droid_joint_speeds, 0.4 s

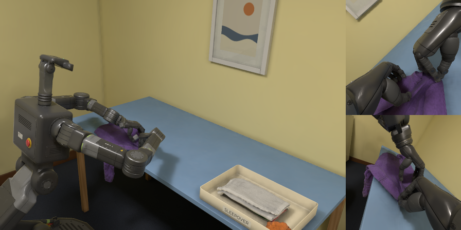R joints 70 66 -66 102 121 -48 -46, 491 -204 803, 0 34 -94, 43 85 31, 0, tips 14 39 125, 22 48 125, 2 48 126, -13 47 121, -28 49 109. L joints 92 6 -90 99 31 -79 81, 534 -123 820, 23 -7 -97, -93 27 -24, 42, tips 15 -18 124, 21 -75 126, 4 -75 126, -13 -76 122, -28 -77 109. Torso joints 168. Base. Camera -558 -1467 1721, 66 64 -40, 71 -71 3

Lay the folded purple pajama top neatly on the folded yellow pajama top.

[0.00, 0.00, 0.00, 0.00, 0.00, 0.00, 0.00, 1.00, 0.000, 0.000, 0.000, 0.000, 0.000, 0.000, 0.000, 0.000, 0.000, 0.000, 0.000, 0.000, 0.000, 0.000, 0.000, -0.07, -0.01, -0.05, 0.00, -0.08, -0.02, 0.07, 0.56, 0.000, 0.000, 0.000, 0.000, 0.000, 0.000, 0.000, 0.000, 0.000, 0.000, 0.000, 0.000, 0.000, 0.000, 0.000, 0.000, 0.000, 0.000, 0.000]
